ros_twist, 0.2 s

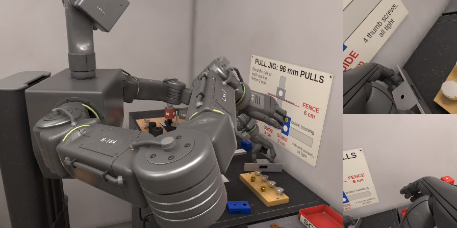R 493 -37 325, 20 72 -66, 97 -25 3, 81, tips 13 -10 103, 18 89 104, 3 90 105, -11 90 102, -24 88 86. L 619 258 38, -1 0 -100, -100 -1 1, 38, tips 13 -15 104, 20 -65 105, 6 -66 105, -8 -34 48, -18 -34 43. Base. Camera 274 -731 561, 0 95 -33, 100 0 2

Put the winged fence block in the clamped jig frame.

right_twist: {linear: {x: 0.000, y: 0.000, z: 0.000}, angular: {x: 0.00, y: 0.00, z: 0.00}}
right_gripper: {position: 0.081}
right_thumb: {thumb_x: 0.000, thumb_y: 0.000, thumb_z: 0.000}
right_index: {index_x: 0.000, index_y: 0.000, index_z: 0.000}
right_middle: {middle_x: 0.000, middle_y: 0.000, middle_z: 0.000}
right_ring: {ring_x: 0.000, ring_y: 0.000, ring_z: 0.000}
right_little: {little_x: 0.000, little_y: 0.000, little_z: 0.000}
left_twist: {linear: {x: 0.041, y: 0.015, z: 0.003}, angular: {x: 0.00, y: -0.01, z: -1.08}}
left_gripper: {position: 0.023}
left_thumb: {thumb_x: 0.000, thumb_y: 0.000, thumb_z: 0.000}
left_index: {index_x: 0.000, index_y: 0.000, index_z: 0.000}
left_middle: {middle_x: 0.000, middle_y: 0.000, middle_z: 0.000}
left_ring: {ring_x: 0.000, ring_y: 0.000, ring_z: 0.000}
left_little: {little_x: -0.001, little_y: -0.005, little_z: -0.005}
cmd_vel: {linear: {x: 0.000, y: 0.000}, angular: {z: 0.00}}
